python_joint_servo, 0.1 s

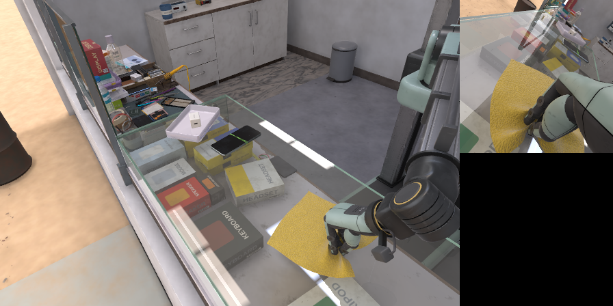R joints -23 92 207 207 -36 -102 104, 822 208 15, 0 0 -100, 7 -100 0, 0, tips 13 38 125, 26 47 125, 5 50 126, -13 47 121. Torso joints 605. Camera 1183 425 591, -39 -68 -62, -83 55 -9
arm.servo_j([-0.399, 1.600, 0.207, 0.207, -0.620, -1.787, 1.817])
arm.gripper.move(0.000)
arm.move_thumb(0.013, 0.038, 0.125)
arm.move_index(0.026, 0.047, 0.125)
arm.move_middle(0.005, 0.050, 0.126)
arm.move_ring(-0.013, 0.047, 0.121)
torso.move(0.605)

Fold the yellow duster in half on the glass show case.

arm.servo_j([-0.363, 1.622, 0.203, 0.203, -0.498, -1.760, 1.796])
arm.move_thumb(0.017, 0.062, 0.116)
arm.move_index(0.020, 0.037, 0.120)
arm.move_middle(0.005, 0.042, 0.122)
